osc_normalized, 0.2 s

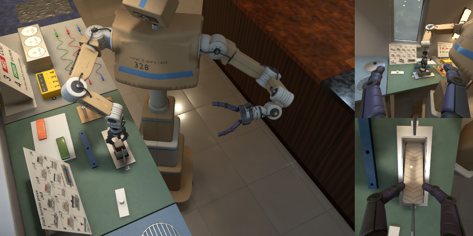R 273 -187 99, -14 -9 -99, -48 88 -1, 36, tips 0 -27 145, 0 26 145. L 349 303 448, 17 -98 -14, -96 -20 19, 126, tips 0 75 146, 0 -74 147. Base. Camera 1225 161 1528, -62 -2 -78, -7 100 3

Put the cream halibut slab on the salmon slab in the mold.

[0.003, 0.003, -0.008, 0.000, 0.000, 0.000, 0.67, 0.000, 0.000, 0.000, 0.000, 0.000, 0.000, 0.000, 0.000, 0.000, 0.000, 0.000, 0.000, -1.00, 0.000, 0.000, 0.000, 0.000, 0.000, 0.000, 0.000, 0.000, 0.000]
